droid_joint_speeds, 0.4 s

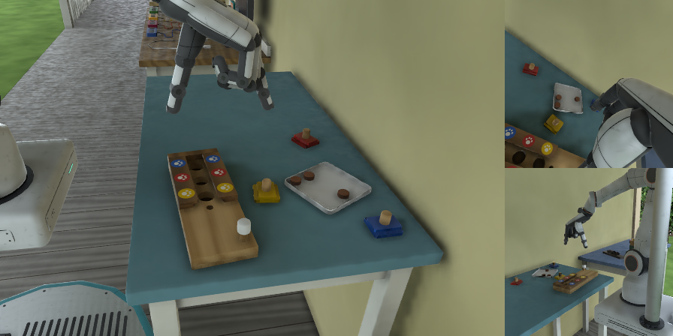R joints 17 -18 125 5 44 -39, 512 -79 233, 0 0 -100, 100 0 0, 97, tips 21 -16 175, 22 143 178, 9 62 106, -14 57 94, -31 56 85. Torso joints 460. Base. Camera 445 -684 489, 16 83 -54, 98 -18 3

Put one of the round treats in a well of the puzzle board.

[0.00, 0.00, 0.00, 0.00, 0.00, 0.00, 0.29, 0.000, 0.000, 0.000, 0.000, 0.000, 0.000, 0.000, 0.000, 0.000, 0.000, 0.000, 0.000, 0.000, 0.000, 0.000, -0.096, 0.000, 0.000, 0.000]
